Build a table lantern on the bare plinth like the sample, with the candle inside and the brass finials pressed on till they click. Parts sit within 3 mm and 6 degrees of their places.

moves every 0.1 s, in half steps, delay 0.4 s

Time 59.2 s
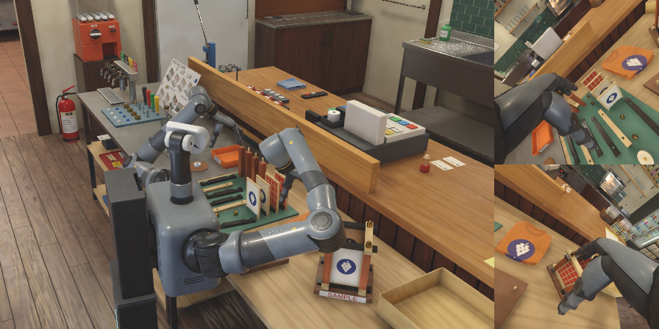C526 R545708612500600500594500534096t517487622i529606624m506607625r482607621e553679522 L482707717500600500406500466096t517513622i529394623m506393625r482393621e400721685

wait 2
Lr501511501
Lr504542495
Lr505563468
Lr504552450
Lr501525456
hold
Lr500501493
Lr500500495
R500498500 L500498500r500499496
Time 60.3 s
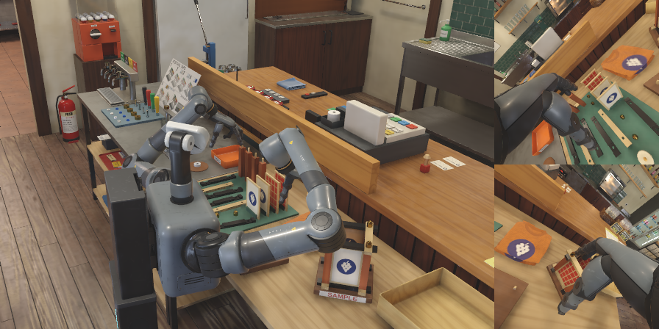C526 R545708612500600500594500534096t517487622i529606624m506607625r482607621e553679522 L482707717500600500406500466096t517513622i529394623m506393625r487456593e400721685

R500492500e500492500 L500492500e500492500
R500482500e500482500 L500482500e500482500
R499474498e500474500 L499474498e500474500
R499468498e500468500 L499468498e499468498
R500462500e500460500 L500460500e500460500
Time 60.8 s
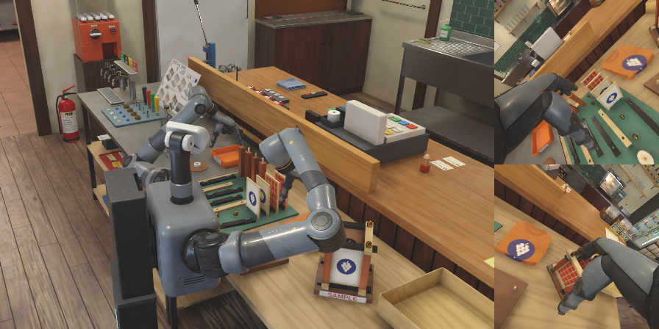C526 R545708612500600500594500534096t517487622i529606624m506607625r482607621e553679522 L482707717500600500406500466096t517513622i529394623m506393625r487460568e400721685

R500454500e500456500 L500454500e501456502
R500448500e498454501 L500448500e504452503
R500450500e498456501 L500450500e504454503
R500456500e500458500 L499458498e501460502
R500460500e500460500 L499460498e500462500
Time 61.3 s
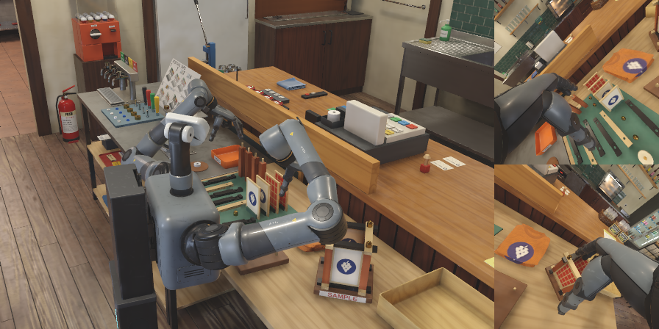C526 R545700612500600500594500534096t517487622i529606624m506607625r482607621e553671522 L482699717500600500406500466096t517513622i529394623m506393625r487460567e400713685

R500464500e500462500 L500462500e499462498
R499462498e500462500 L500462500e500460500
R499462498e500462500 L502462499e500462500
R500462500e500462500 L502462499e500462500
R500464500e500462500 L500464500e499462498
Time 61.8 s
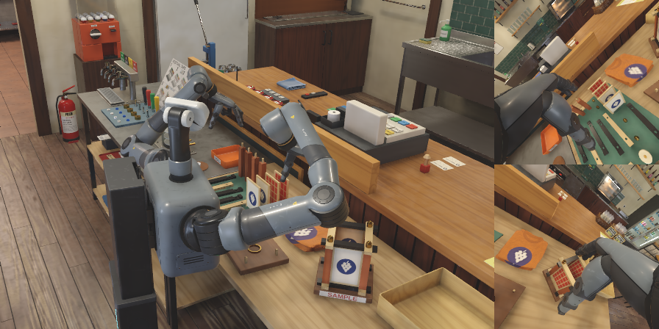C526 R545687612500600500594500534096t517487622i529606624m506607625r482607621e553659522 L482686717500600500406500466096t517513622i529394623m506393625r487460567e400701686

R500460500e500460500 L500460500e500460500
R500458500e500460500 L499458498e500460500
R500460500e500460500 L499460498e500462500
R499462498e500462500 L500462500e499462498
R499458498e500460500 L500458500e500458500
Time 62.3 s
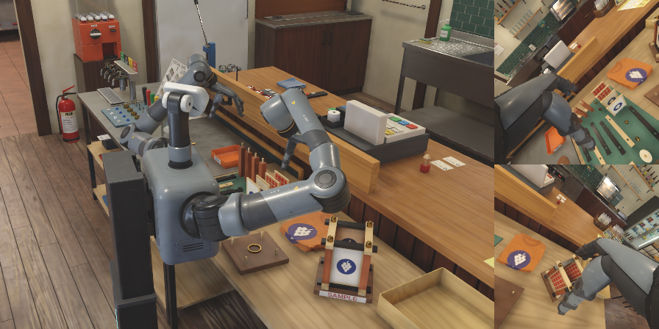C526 R545677612500600500594500534096t517487622i529606624m506607625r482607621e553649522 L482676717500600500406500466096t517513622i529394623m506393625r487460567e400691686

R500460500e500460500 L500460500e500460500
R500462500e500460500 L500462500e499462498
R500460500e500458500 L500460500e499460498
R500458500e500458500 L500458500e500458500
R500458500e500458500 L499458498e500458500
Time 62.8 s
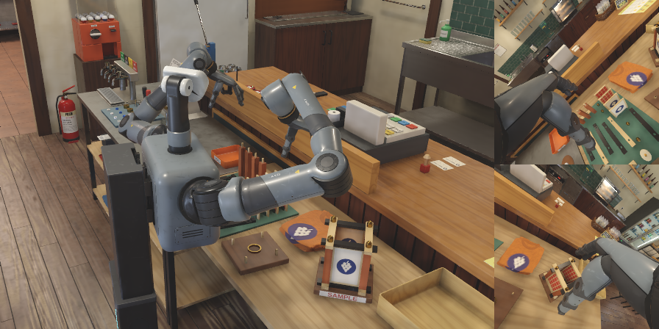C526 R545666612500600500594500534096t517487622i529606624m506607625r482607621e553638522 L482665717500600500406500466096t517513622i529394623m506393625r487460567e400679686

R500456500e500458500 L499456498e500458500
R500458500e500458500 L500458500e500458500
R499458498e500458500 L500458500e500458500
R499460498e500458500 L500460500e500458500
R500458500e500458500 L500458500e500458500
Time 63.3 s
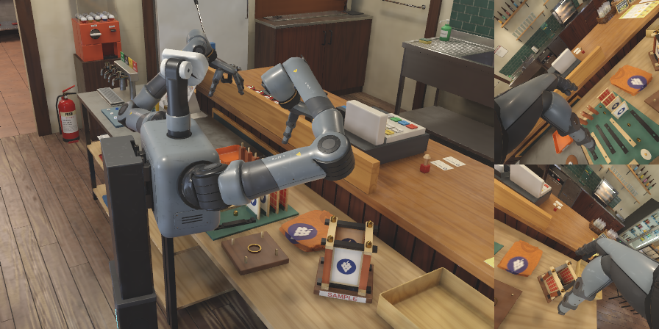C526 R545654612500600500594500534096t517487622i529606624m506607625r482607621e553626522 L482654717500600500406500466096t517513622i529394623m506393625r487460567e400668686

R500458500e500458500 L500458500e500458500
R500458500e500460500 L499458498e500458500
R500462500e500462500 L499462498e499462498
R500470500e502464499 L500470500e498466496
R500478500e502470499 L500478500e496472495
